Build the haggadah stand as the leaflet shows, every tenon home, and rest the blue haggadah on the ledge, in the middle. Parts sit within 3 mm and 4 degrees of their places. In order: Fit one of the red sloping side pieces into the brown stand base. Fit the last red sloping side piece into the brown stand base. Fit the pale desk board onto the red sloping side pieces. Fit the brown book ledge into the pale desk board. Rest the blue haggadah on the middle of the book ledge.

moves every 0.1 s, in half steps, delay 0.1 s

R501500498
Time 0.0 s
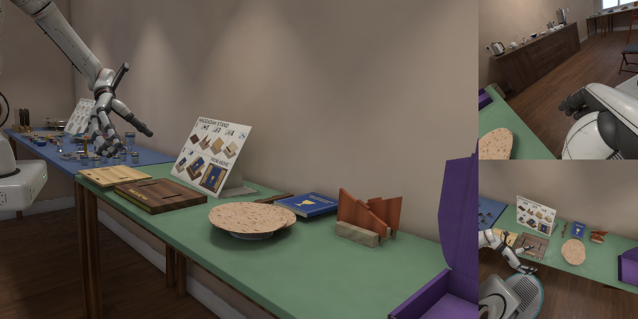C512 R420541521572567481466510407137t521485675i530648677m506649678r482650673l460647646e337432501

hold
Ri501500500m501500500r500485502l500497502
R499498497i503500500m502500500r501441491l502469509
Rm503500500r502416458l509424494
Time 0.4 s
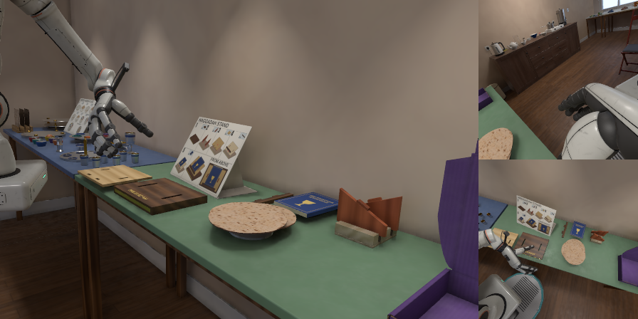C512 R420541521572567481466510407137t521485675i530648677m506649678r482641674l460645647e337432501

Ri503501500r503428424l511413455
Rr501466433l506444432
Rr501493464l502483451
Rr501500491l501501480
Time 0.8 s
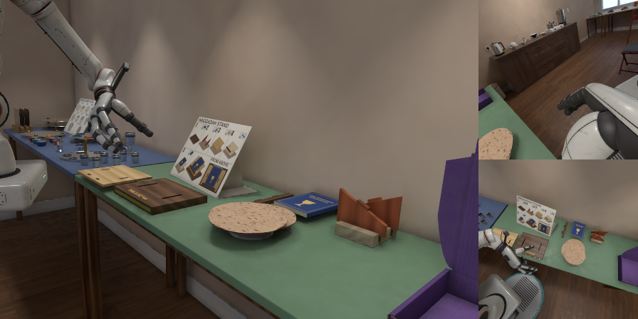C512 R420541521572567481466510407137t521484675i534649677m509649678r485556599l470553597e337432501

Ri500499500r501501497l501501493
R505500498501496503500t500506502i500494501m500494500l501501495
R512498497500490509500t500511502i500489501m500488500l500501496
R529494496497478516500t500511501i500492499m500488500
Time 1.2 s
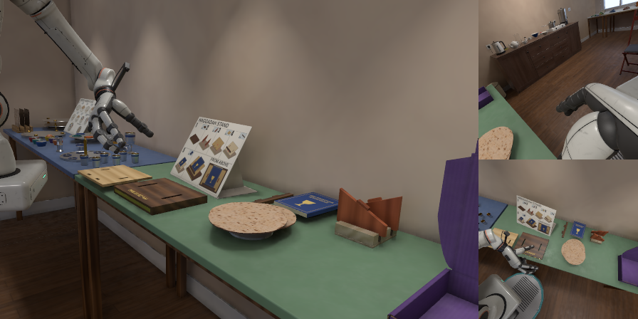C512 R421541521571568482468510406135t521487676i533640680m509646678r486557594l470555586e337432501

R546494496496464522500t500511500i500496498m500488500
R558492495492452530500t500509499i500495498m500488500
R563492495487444531500t500511500i500490500m500488500
R565492498482442529500t500512500i500488500m500488500
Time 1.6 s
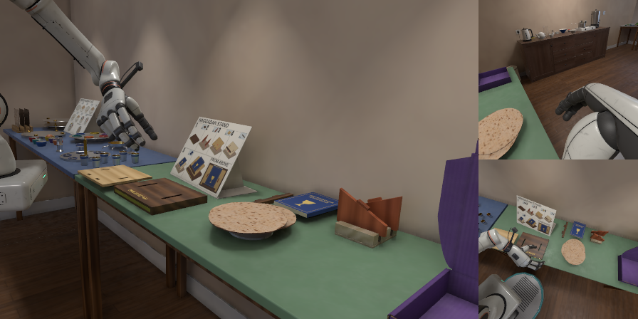C512 R431540521560580498495501400108t522502677i533632678m509629678r486557594l470555585e334431495

R564492500476442526500t500512500i500487500m500488500
R562492501475442524500t500511500i500488500m500488500
R559492502473442520500t500510500i500488500m500488500
R556492503469442518500t500510500i500488500m500488500
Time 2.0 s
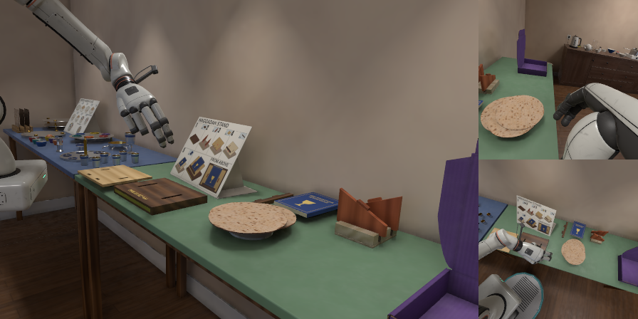C512 R444540522540591505540487409078t522516677i533616678m509614678r486557594l470555585e333431492

R556492505467442517500t500510500i500488500m500488500
R553494506466444515500t500509500i500488500m500489500
R553494506464444514500t500509500i500495500m500495500
R550496506463444511500t500504500i500499500m500499500
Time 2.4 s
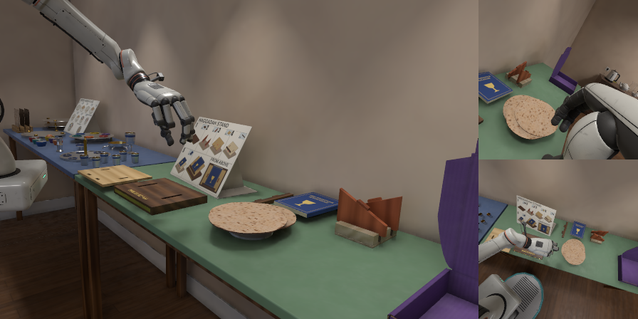C512 R456539522526597494577476441052t522527677i533601678m509600678r486557594l470555585e336431493

R548496507463446511500t500508498i500495499m500495498r500500498l501500499
R543498507462446510500t500501500i500497500m500499500r500499500l501500500
R543498507461444508500t500502500i500499500m500499500
R543498507459444507500t501513498i499495499m500495499r500500498l500501498
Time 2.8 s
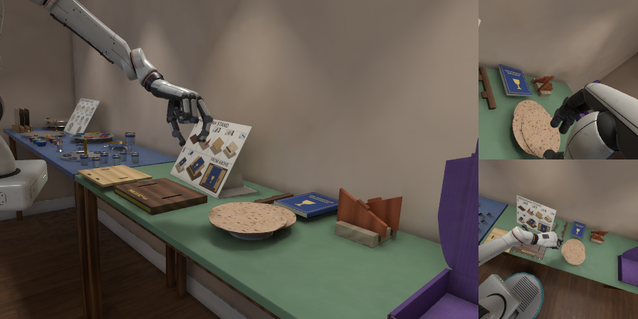C512 R466539523522594475595474485043t522533676i533597678m509597677r486557593l470555584e341432495

R540498508460446505500t500501500i500501500m500501500r500500501l500500501
R539500506460446505500t500505499i500497499m500498499r500501500l500500499
R536502504460448505500t499494501i501503501m500504501r500500502l500500501
R535500506461450503500
